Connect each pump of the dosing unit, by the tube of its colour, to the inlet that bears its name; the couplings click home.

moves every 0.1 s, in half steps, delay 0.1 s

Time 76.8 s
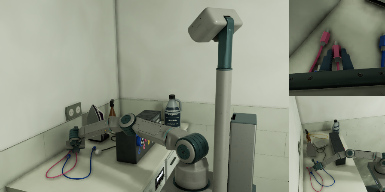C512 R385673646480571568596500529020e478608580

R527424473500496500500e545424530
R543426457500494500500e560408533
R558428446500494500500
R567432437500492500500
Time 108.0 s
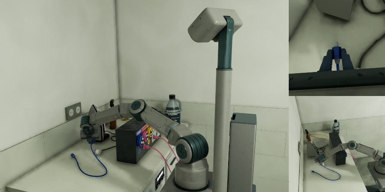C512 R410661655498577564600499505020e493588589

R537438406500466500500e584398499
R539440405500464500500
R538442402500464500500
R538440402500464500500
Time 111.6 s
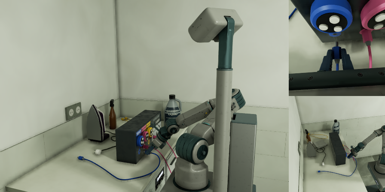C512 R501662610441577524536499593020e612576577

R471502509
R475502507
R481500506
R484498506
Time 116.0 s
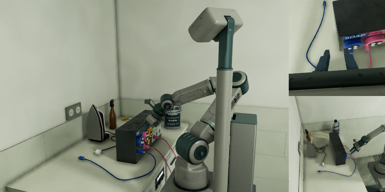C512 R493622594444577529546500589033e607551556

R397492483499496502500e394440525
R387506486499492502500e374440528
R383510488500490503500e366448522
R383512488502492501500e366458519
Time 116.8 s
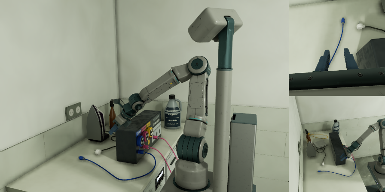C512 R453620588441577526540500592033e561533564

R418562539500510503500e398534553
R426574553502514501500e410556571
R430580560502514501500
R431582562502516501500
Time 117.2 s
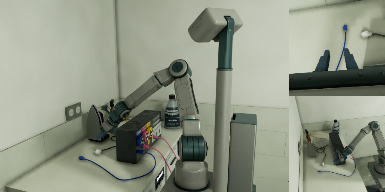C512 R434630594441575528543500590033e541539574

R433584563502516501500
R431584562502516501500
R433584563502516501500e429596555
R437580558502516501500
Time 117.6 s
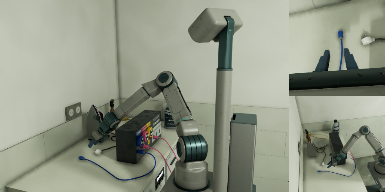C512 R419648607444575536553499585033e525556587

R444572554502514501500
R458554539502510501500
R474536526502506501500
R491520513502504501500
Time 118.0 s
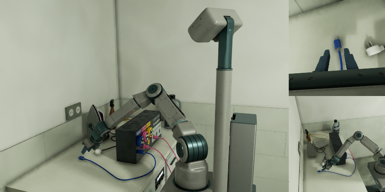C512 R407661617447574541561499580033e513571593

R498508506
hold
hold
hold
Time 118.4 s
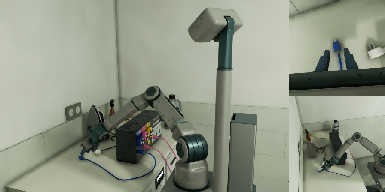C512 R406664619447573543562499578033e511574594

R493510507500502497500
R483520513498504496500
R473532517498504496500
R470540521498504496500
R477542518
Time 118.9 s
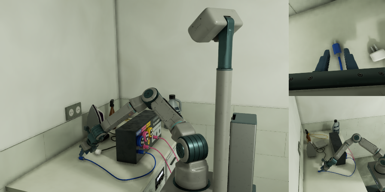C512 R403667621450575543563498577033e508577594

R485536511
R495522504
R499512502
R500506500
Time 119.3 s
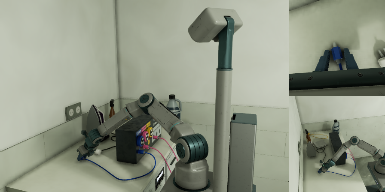C512 R399674623451576543564498577033e503583594

hold
hold
R500506500498500499467
hold
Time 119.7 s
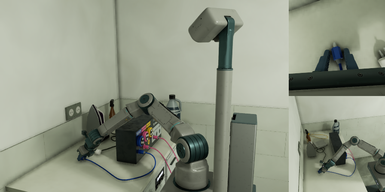C512 R399674623451575543564498577028e503584594

hold
R502506501500500500500
hold
hold
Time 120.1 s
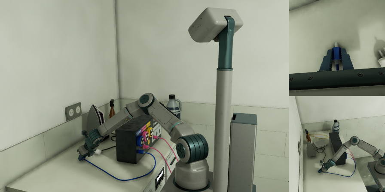C512 R399674623450575543564498577020e503584594

R500496500
R500482500e507492500
R505456496e517472497
R515434489e526454494
R530420475500496500500
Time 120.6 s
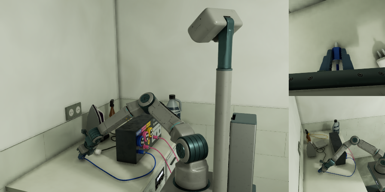C512 R399672623451576543564498577020e505582594

R547420462498494499500
R560420450498492499500
R570424444498492499500
R572426441498492499500
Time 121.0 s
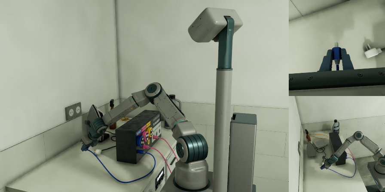C512 R408655617449576541562499579020e514567591

R575428440498492499500e575418460
R575428440498492499500e577422454
R578432443498490499500
R585444450498486499500
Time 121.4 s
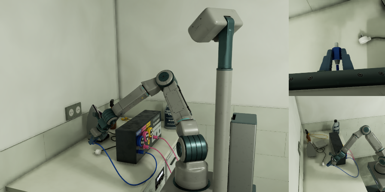C512 R421642606448576538558499582020e529550583

R593460459498484499500
R605478467498480499500e593450441
R611488471500476497500e600462449
R615494477500474497500e611482461
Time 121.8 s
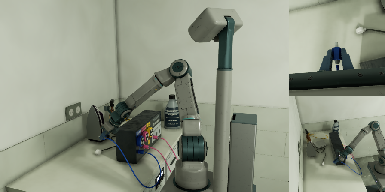C512 R441631596444577531548499588020e546536570

R617496478498474496500e633510487
R617496478497476498500e659548515
R617492478498474499500
R617492481500474500500
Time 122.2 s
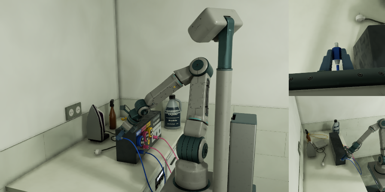C512 R464630591442579521533499595020e572537566

R616494482501476498500
R608500496500482500500
R600506518500488500500
R587516547500498503500
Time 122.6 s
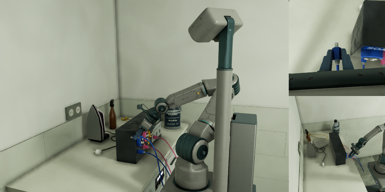C512 R487629587440579511517499598020e606558567

R576526572501506506500
R569532589501514508500
R566534596503516510500
R565534598504518508500
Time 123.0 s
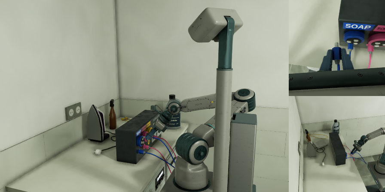C512 R503634599437577512519500598020e622576563

R565534598504518508500
R565532598503518507500
R564532600501516508500
R556530601503512507500
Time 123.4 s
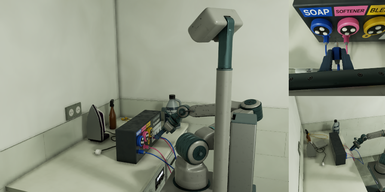C512 R516641619435573521531500595020e629588560

R549528604504510505500
R538522608
R531520611502502501500
R526520615
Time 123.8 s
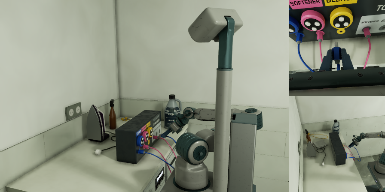C512 R527647639433570527537500593020e630600564

R526520615500500503500
R526518615500498500500
R527520613
R527522613500500493500
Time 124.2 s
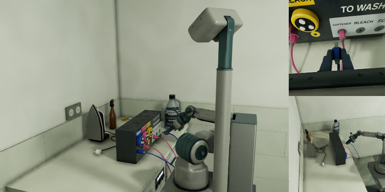C512 R531651659432569526536500593020e624610575

R530526613500502490500
R527526610499502487500
R522528604498502489500
R508524585500502490500
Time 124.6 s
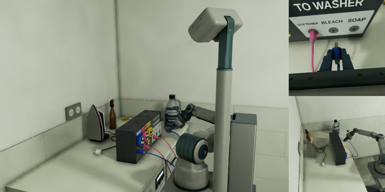C512 R538657684436573524535500594020e611614589

R493520564500502493500
R485512538
R484508518500502497500
R491504506
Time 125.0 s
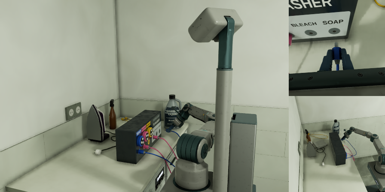C512 R538661698440576524536499593020e597616599

hold
hold
hold
R493500500
R484502501500498500500
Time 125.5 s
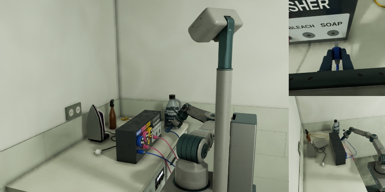C512 R537662699440576525536499593020e596615599

R473504503497498500500
R468504504
R469504505
R475502504499500502500
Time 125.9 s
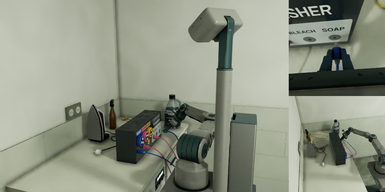C512 R532662699440576523536500593020e593616601

R481500506
R483500507
R487498505
R487498505
